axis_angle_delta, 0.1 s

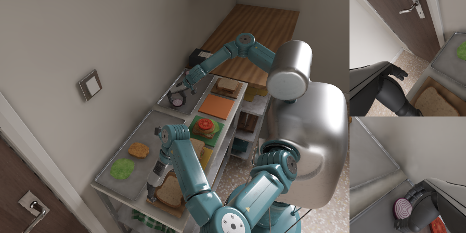R 634 -120 20, 0 0 -100, 98 18 0, 53, tips 15 13 125, 21 81 126, 4 81 126. L 436 402 138, -4 -20 -98, -22 -95 20, 96, tips 15 12 123, 21 -105 124, 4 -106 125. Base. Camera 199 718 864, 34 -62 -71, -90 -44 -4

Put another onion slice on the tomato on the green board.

right position: -0.1 0.1 1.5; rotation: 0.30 -0.94 0.17 0.1; gripper: 3.8; thumb: 0.0 0.4 0.0; index: 0.0 -0.1 0.0; middle: 0.0 -0.2 0.0
left position: 0.0 0.0 0.0; thumb: 0.0 0.0 0.0; index: 0.0 0.0 0.0; middle: 0.0 0.0 0.0
